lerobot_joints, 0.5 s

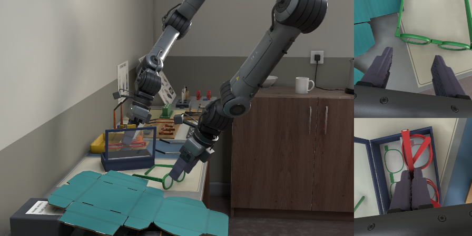R joints 35 19 -87 75 -20 -47 -83, 441 -15 880, 39 14 -91, 16 -98 -9, 7. L joints -2 58 -64 94 2 -13 -138, 291 281 862, 44 -33 -83, -61 -80 0, 62. Torso joints 682. Base. Camera 460 1645 1319, -11 -97 -21, -99 12 0
{"right_j1.pos": 35.5, "right_j2.pos": 18.7, "right_j3.pos": -86.5, "right_j4.pos": 74.9, "right_j5.pos": -20.0, "right_j6.pos": -46.6, "right_j7.pos": -83.3, "right_grip.pos": 7, "left_j1.pos": -1.8, "left_j2.pos": 57.7, "left_j3.pos": -64.1, "left_j4.pos": 93.7, "left_j5.pos": 2.4, "left_j6.pos": -12.5, "left_j7.pos": -138.2, "left_grip.pos": 66, "t1.pos": 682.4, "forward.pos": 0.0, "left.pos": 0.0, "turn_left.pos": 0.0}

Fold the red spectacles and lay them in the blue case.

{"right_j1.pos": 34.3, "right_j2.pos": 14.1, "right_j3.pos": -89.8, "right_j4.pos": 64.0, "right_j5.pos": -14.5, "right_j6.pos": -40.8, "right_j7.pos": -85.3, "right_grip.pos": 4, "left_j1.pos": 1.2, "left_j2.pos": 50.1, "left_j3.pos": -65.0, "left_j4.pos": 83.7, "left_j5.pos": 0.9, "left_j6.pos": -10.6, "left_j7.pos": -139.8, "left_grip.pos": 66, "t1.pos": 682.4, "forward.pos": 0.0, "left.pos": -0.2, "turn_left.pos": 0.0}
